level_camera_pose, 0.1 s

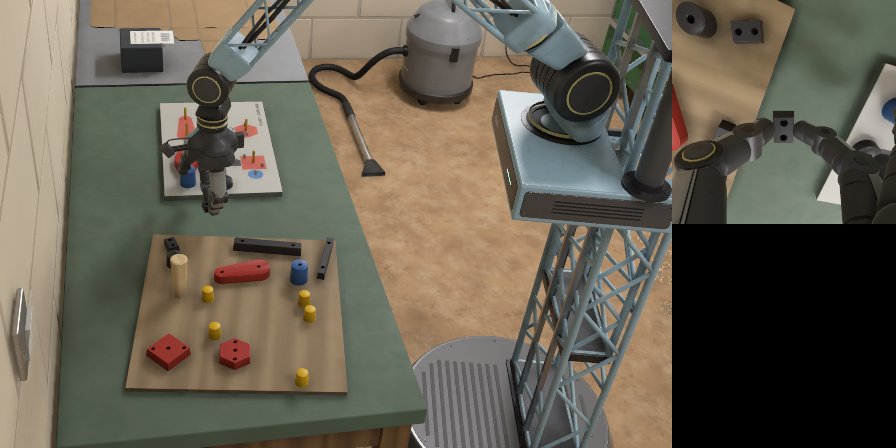R -165 1091 1476, -1 100 0, -37 0 93, 18, tips 0 -22 176, 30 113 166, 0 19 178, -30 111 167. Base. Camera 2031, 5 61 79, 100 -9 0
R459773619499600500463500593018t500500500i500500500m500500500r500500500 B500500500

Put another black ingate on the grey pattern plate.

R460769634500600500469500595003t500503499i500499501m500495498r500501499
